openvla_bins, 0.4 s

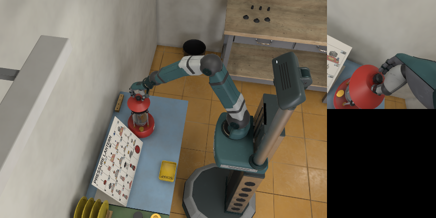R -147 -69 1819, -2 61 79, -87 -40 29, 44, tips 15 18 124, 21 76 125, 5 78 125. Base. Camera 1763, 0 -58 -81

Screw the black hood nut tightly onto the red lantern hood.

128 129 127 155 111 86 108 127 126 128 128 129 128 128 128 128 128 128 128
